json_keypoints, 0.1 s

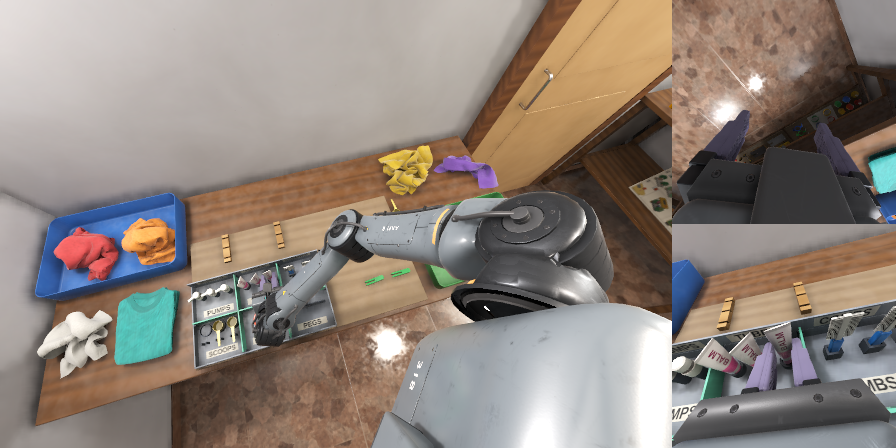R 485 -124 72, 60 -60 -53, -72 -70 -1, 24. L 300 400 179, 0 0 -100, 100 0 0, 94. Base. Camera 190 -54 931, 21 -38 -90, -87 -48 0
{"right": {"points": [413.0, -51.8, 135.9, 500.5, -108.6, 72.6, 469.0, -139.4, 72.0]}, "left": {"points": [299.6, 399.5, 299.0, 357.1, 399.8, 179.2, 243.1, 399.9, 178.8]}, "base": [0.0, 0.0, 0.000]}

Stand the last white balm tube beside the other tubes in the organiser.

{"right": {"points": [412.2, -51.6, 134.2, 497.6, -110.0, 70.4, 470.1, -136.9, 69.8]}, "left": {"points": [299.6, 399.6, 299.1, 357.0, 399.9, 179.3, 243.0, 400.0, 178.9]}, "base": [0.0, 0.2, 0.000]}
